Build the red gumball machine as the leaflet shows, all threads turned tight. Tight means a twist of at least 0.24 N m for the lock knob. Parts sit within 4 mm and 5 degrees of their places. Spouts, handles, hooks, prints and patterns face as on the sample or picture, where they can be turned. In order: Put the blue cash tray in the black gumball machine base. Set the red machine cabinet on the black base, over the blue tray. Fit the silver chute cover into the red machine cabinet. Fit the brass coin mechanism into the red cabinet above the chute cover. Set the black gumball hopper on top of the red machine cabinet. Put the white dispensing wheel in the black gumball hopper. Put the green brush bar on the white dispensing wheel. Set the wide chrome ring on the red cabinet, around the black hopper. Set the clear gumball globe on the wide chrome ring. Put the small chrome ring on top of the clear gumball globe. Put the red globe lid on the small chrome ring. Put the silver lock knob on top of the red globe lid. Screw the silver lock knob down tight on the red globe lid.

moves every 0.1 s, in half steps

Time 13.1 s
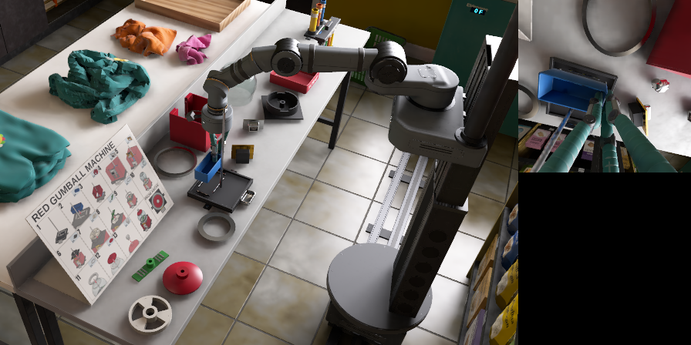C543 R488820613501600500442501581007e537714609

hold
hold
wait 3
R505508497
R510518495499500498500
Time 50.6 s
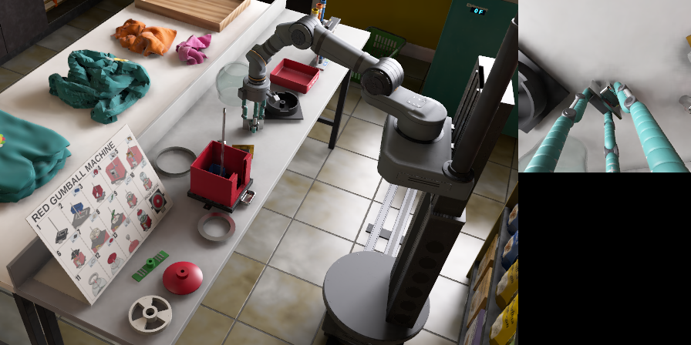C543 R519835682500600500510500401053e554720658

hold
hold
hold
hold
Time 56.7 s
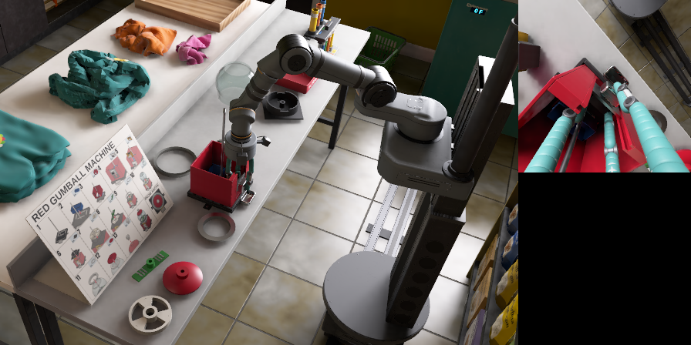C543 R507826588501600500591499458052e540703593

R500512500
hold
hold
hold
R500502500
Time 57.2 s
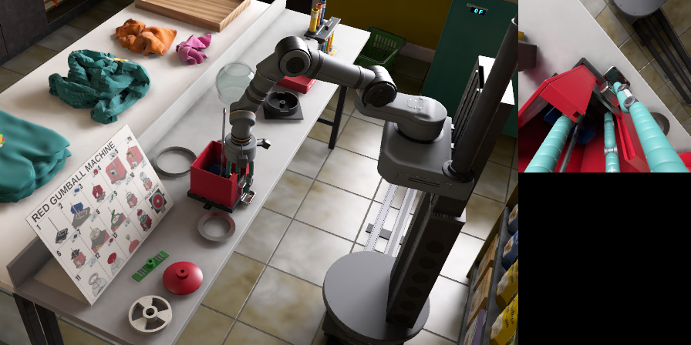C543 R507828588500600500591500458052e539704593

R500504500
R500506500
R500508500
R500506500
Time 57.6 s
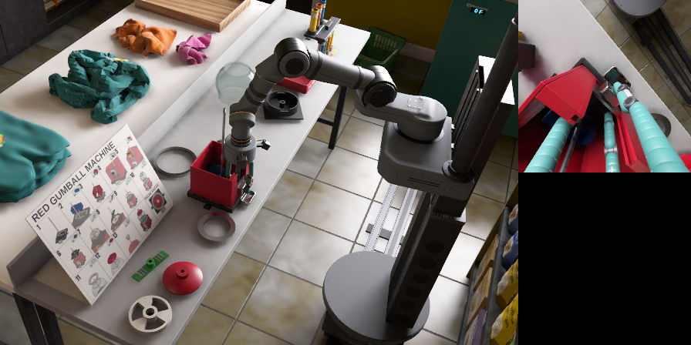C543 R507829588500600500591500458052e539705593

R500504500500498500500
hold
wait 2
R500508500
R500512500
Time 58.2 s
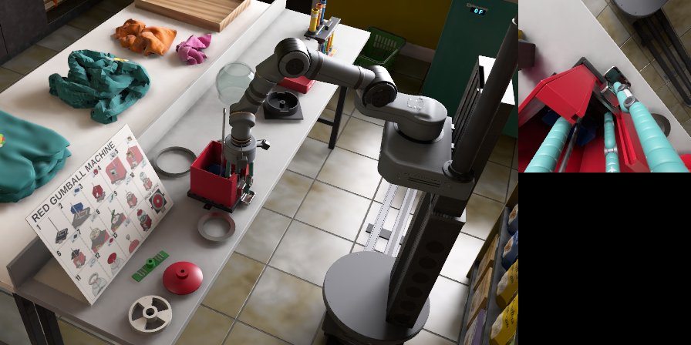C543 R507829588500600500591500459052e539705593

R500500500
hold
hold
hold
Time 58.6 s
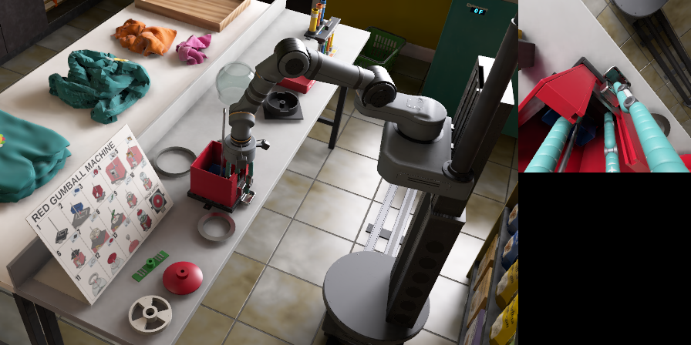C543 R507829588500600500591500459051e539705593

hold
hold
R500502500
R500502500500500500517
hold
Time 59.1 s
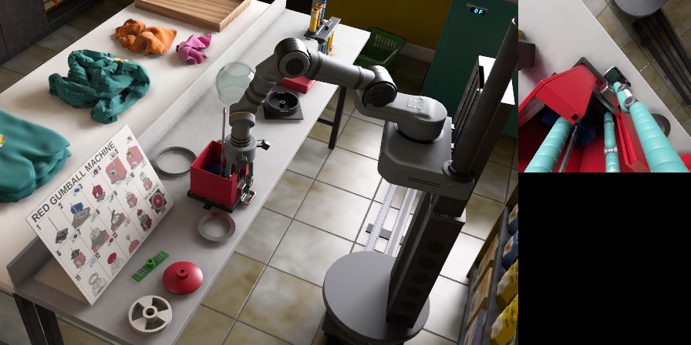C543 R507829588500600500591500459053e539705593

hold
hold
hold
hold
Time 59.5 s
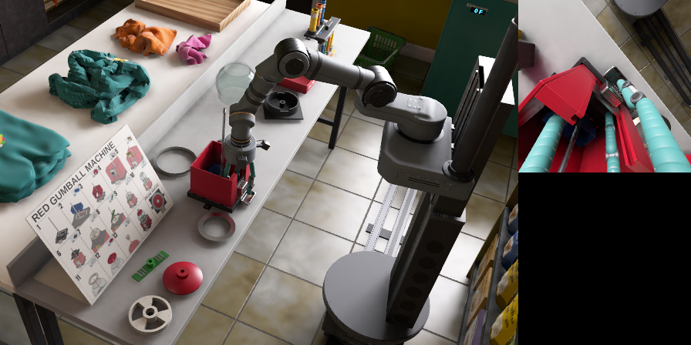C543 R507829588500600500591500459069e539705593

hold
hold
R500488500
R500472500
R500446500
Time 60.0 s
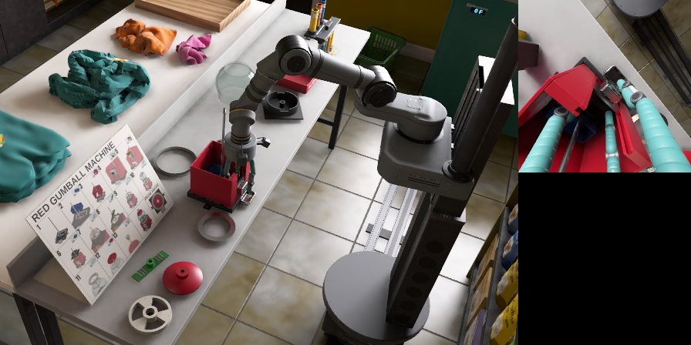C543 R507825588500600500591500459069e539703593

R500424500
R502404501
R502396501501502498500
R504412499501514498500
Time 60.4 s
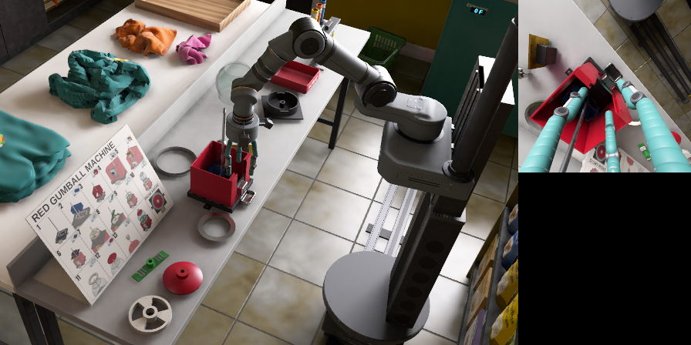C543 R507805588500600500591500458069e547689594

R506436500501528498500
R512454501501546498500
R517460505502560499515
R522464510502566501500
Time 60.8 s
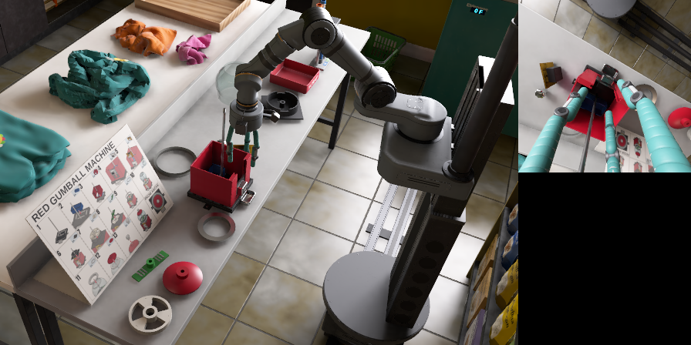C543 R510794589500600500569500428071e553682595

R525468513500568500500
R528474518501570498500
R529478523501570498500
R532486528502568501500
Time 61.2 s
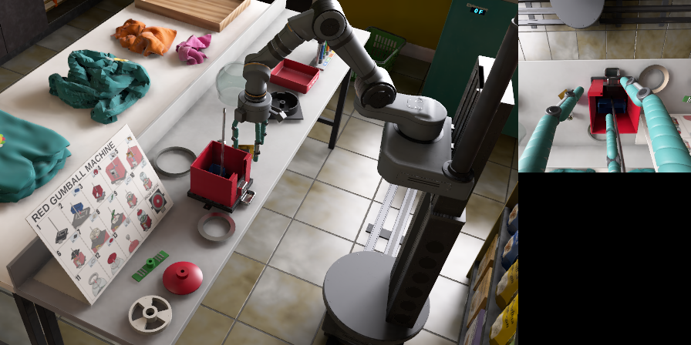C543 R516789593500600500525500403084e559676597

R533494530502568501500
R530502532501568498500
R528506533501568498500
R526508534500568500500
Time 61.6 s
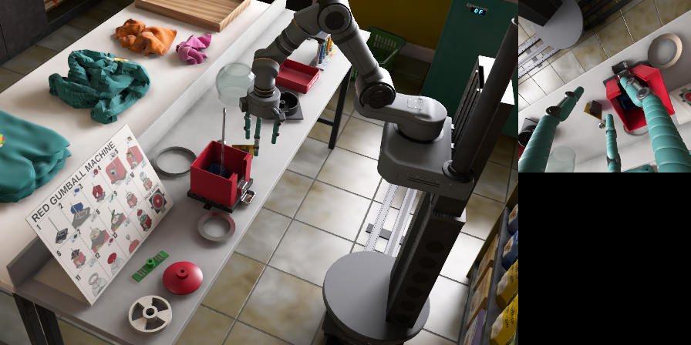C543 R523789600500600500474500403084e563673600

R525508536502568501500
R521510537502568501500
R516512538500568500500
R509512540501568498500
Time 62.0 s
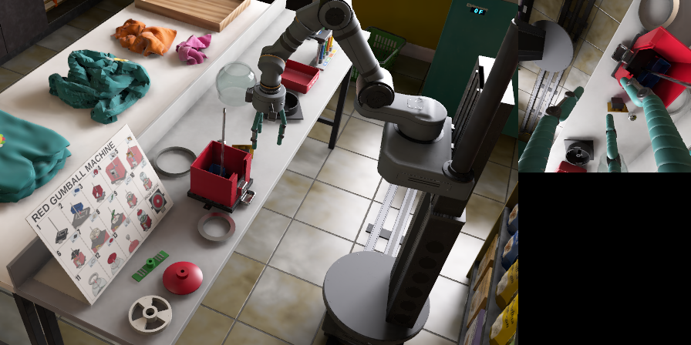C543 R527792608500600500430500428084e564672604

R504512543502568499500
R496510543502568501500
R490510541502568501500
R486510540502568501500
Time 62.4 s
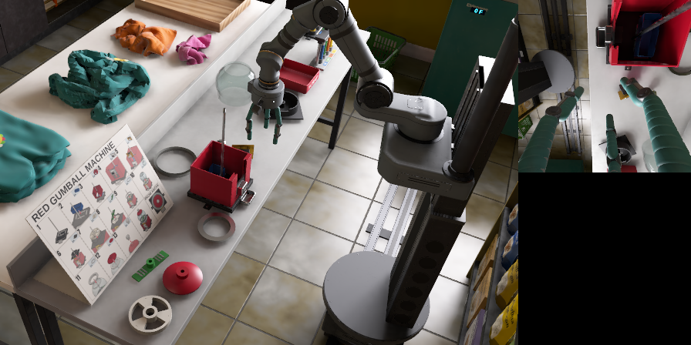C543 R526794617501600500404501472084e562673609

R481512538502568501500
R477510537502568501500
R477512537502568501500
R477514535502568501500
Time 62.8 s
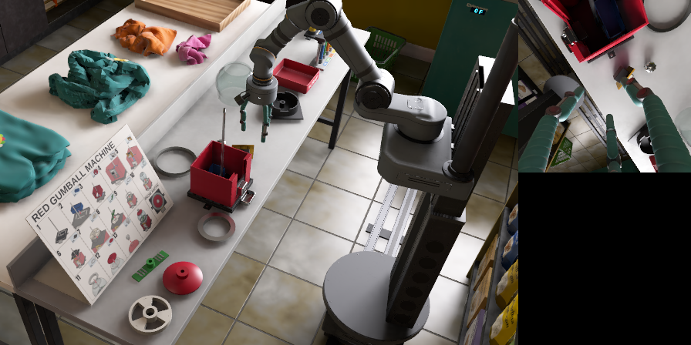C543 R521796625501600500403501522084e558677613

R476518533501568502500
R475522528501568502500
R476526526500568500500
R477530522500568500500
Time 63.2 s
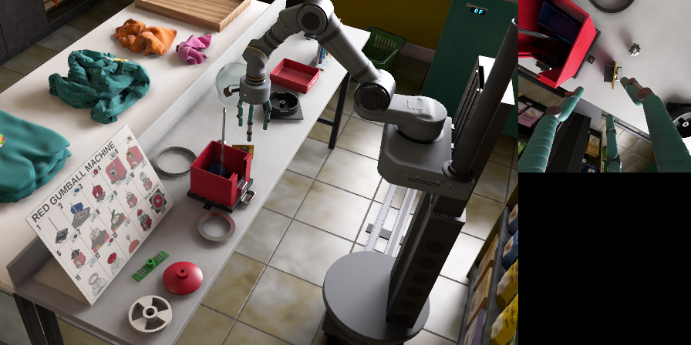C543 R516801632501600500426501567084e554683617

R477532521502568501500
R480534517502568501500
R482536513501568502500
R485534510501560502500
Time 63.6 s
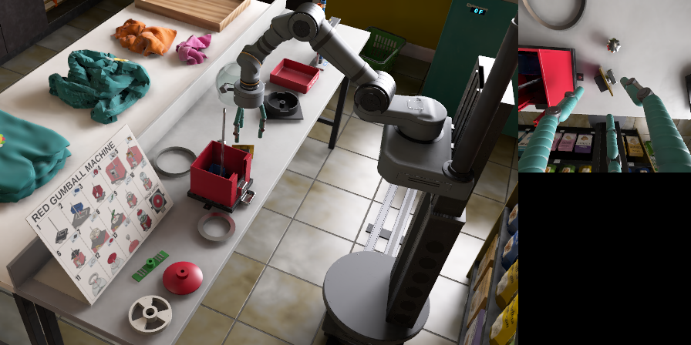C543 R512809635500600500468500595084e549691620

R488528507502550501500
R493520504502536501500
R496512501502522501500
R498506501
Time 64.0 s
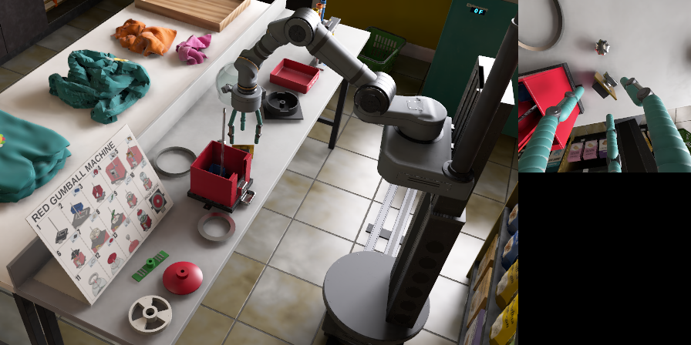C543 R510813636500600500491500600084e546695620

hold
hold
hold
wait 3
R500508500500502500500
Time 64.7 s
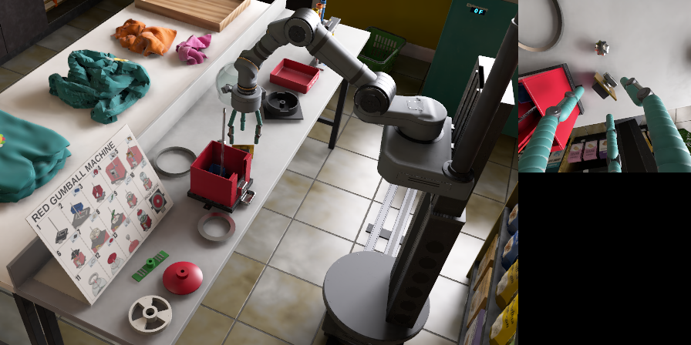C543 R510813636500600501490499600084e546695620

R502518501
R502532501
R500544500499500502500
R500552500
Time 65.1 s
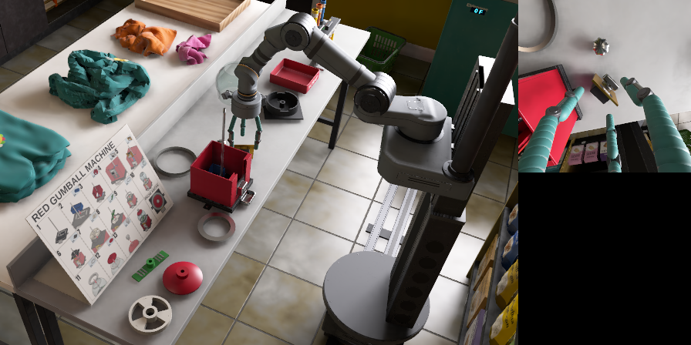C543 R510821636500600500491500600084e544699621

R500554500
R500552500500500500500
R500548500
R500536500
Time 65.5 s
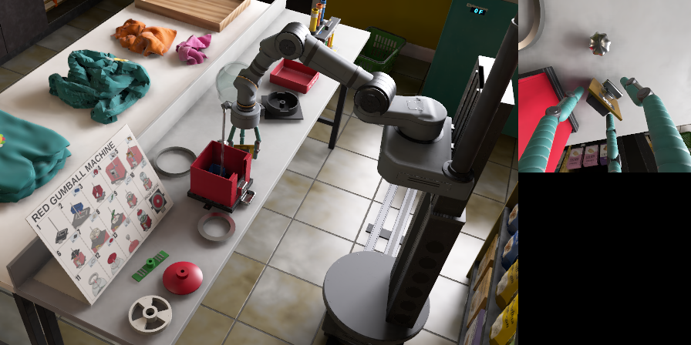C543 R510832636500600500491500600084e541708622

R500522500
R500510500
hold
hold
R500500500500500500462
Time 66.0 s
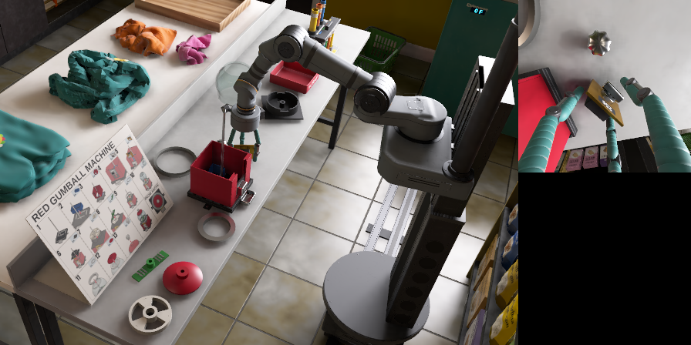C543 R510834636500600500491500600084e540711623

hold
hold
hold
hold
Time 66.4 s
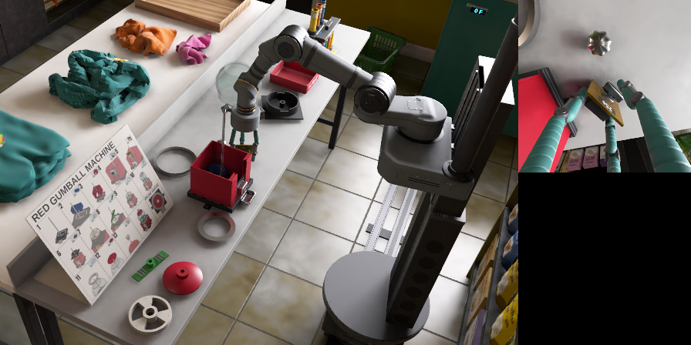C543 R510834636500600500491500600064e540711623

hold
hold
hold
hold
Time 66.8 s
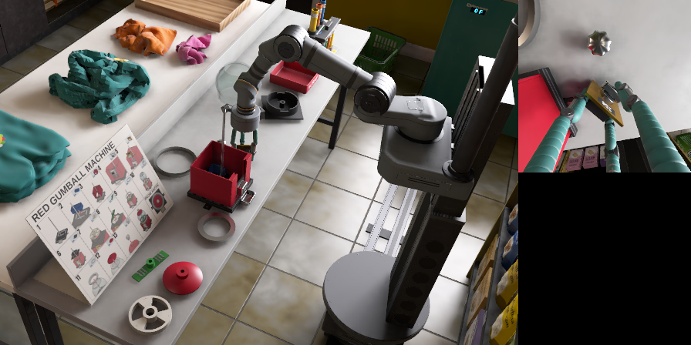C543 R510834636500600500491500600057e540711623

hold
hold
hold
R500488500
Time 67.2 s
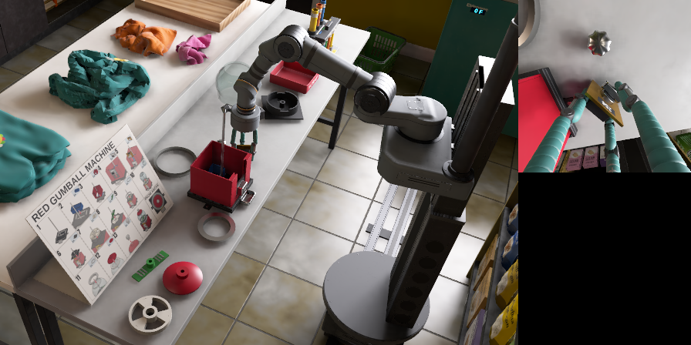C543 R510834636500600500491500600056e540711623

R501476498500498500500
R503468497500482500500
R507466496500464500500
R512462495498446499500
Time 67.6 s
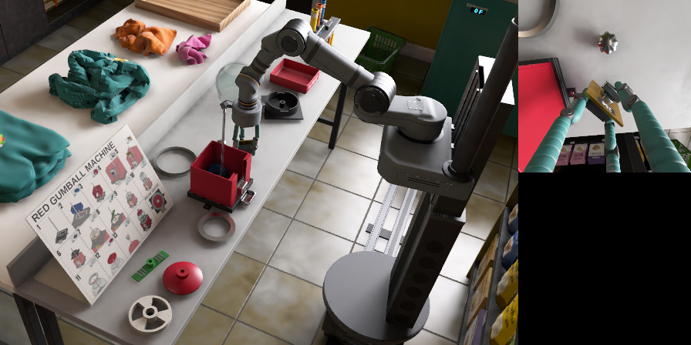C543 R511827635499600500473499596056e542705622

R514458496498436499500
R516456494500434500500
R515456492500434500500
R513458491499432498500
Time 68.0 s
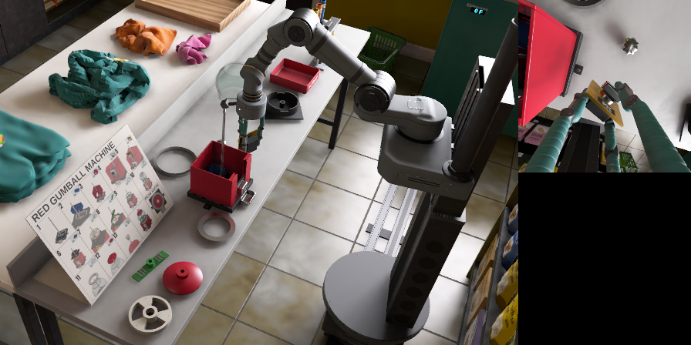C543 R514817634499600500430499572056e546696621

R513458491499432498500
R513458489498432499500
R514456487500432500500
R513458485500434500500
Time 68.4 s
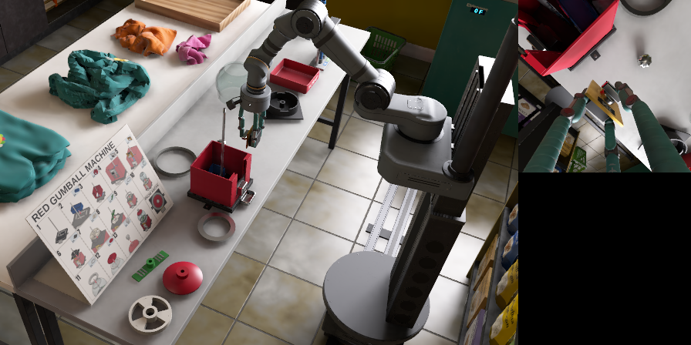C543 R517808631499600500404499529056e550688619

R511458484500434500500
R509458484498432499500
R509460482499432498500
R508462479498432499500
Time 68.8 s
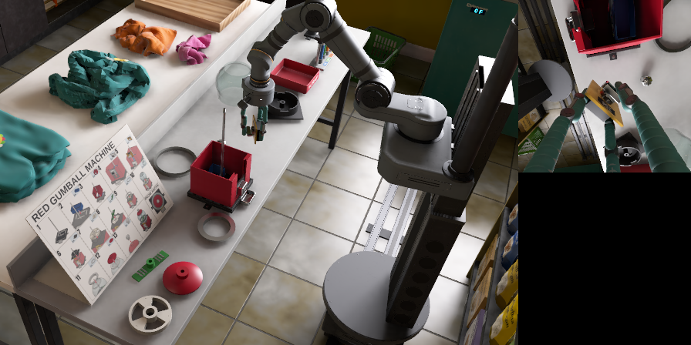C543 R519799628500600500402500479056e555681617

R507462475500432500500
R506464473500432500500
R504466470501432498500
R501470467499434498500
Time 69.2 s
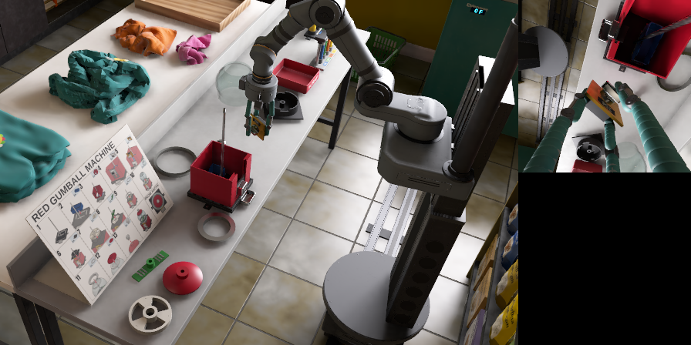C543 R520792621500600501425500434056e560676613

R498474464498434499500
R495480461498432499500
R493486459500432500500
R489492457500432500500
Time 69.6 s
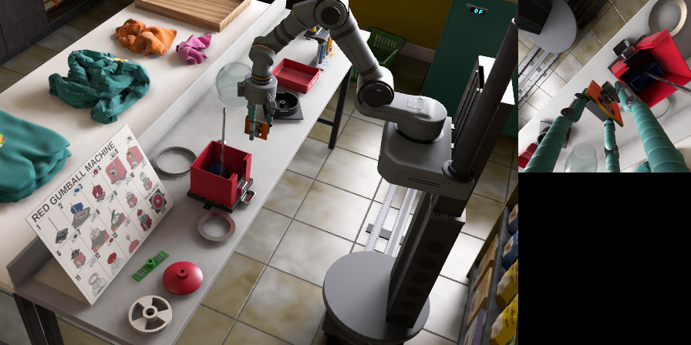C543 R519788613499600500466500406056e562673608

R488498455500432500500
R485502456498434499500
R485506458498434499500
R483510458500432500500
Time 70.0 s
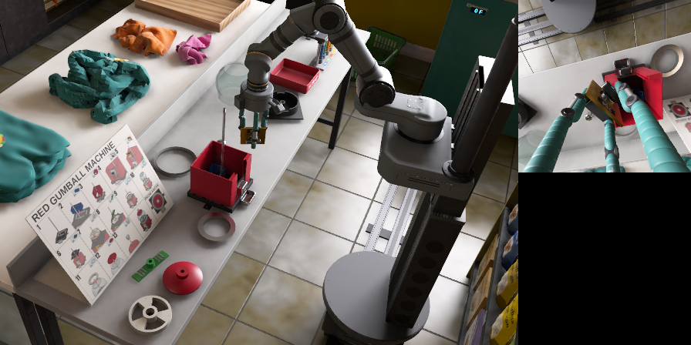C543 R516789604500600500515500401056e560675604

R482514460499432502500
R482514460499432502500
R482516462498434499500
R481518463498434499500
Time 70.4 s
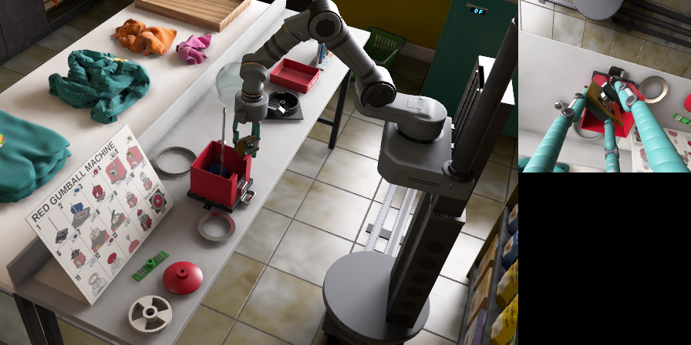C543 R512792595500600500561500421056e557678599

R481520465500434500500
R484518468499440502500
R487516473499450502500
R490510483499466502500
